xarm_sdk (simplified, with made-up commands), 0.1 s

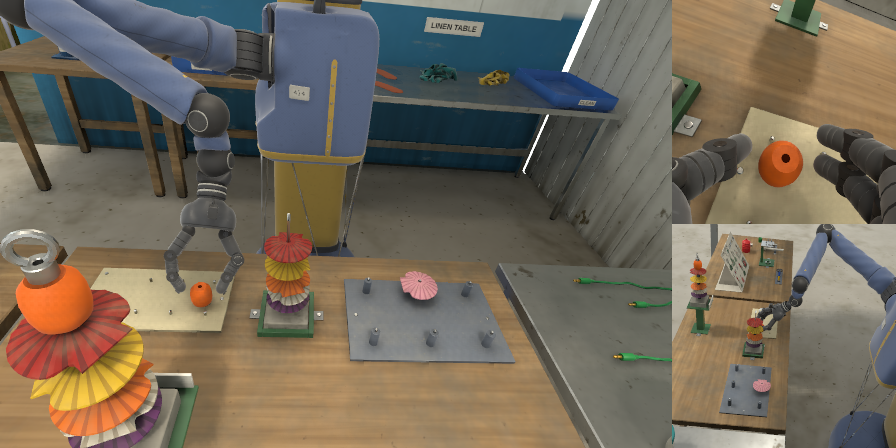R 805 -221 69, 70 -3 -71, 16 -97 20, 58, tips 0 -41 177, 15 39 178, -15 39 178. Base. Camera 1361 -14 655, -80 8 -60, 4 100 9
arm.set_servo_cartesian([804.7, -221.4, 69.1, 164.0, -42.3, 20.6])
arm.set_gripper_position(323)
arm.move_thumb(0.0, -41.0, 176.7)
arm.move_index(15.2, 39.4, 178.4)
arm.move_middle(-15.2, 39.5, 178.3)
base.move(0.0, 0.0, 0.0)

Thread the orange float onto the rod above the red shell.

arm.set_servo_cartesian([805.5, -221.4, 53.9, 164.0, -42.5, 20.6])
arm.set_gripper_position(321)
arm.move_thumb(0.0, -41.6, 176.6)
arm.move_index(15.2, 38.6, 177.9)
arm.move_middle(-15.2, 38.7, 177.8)
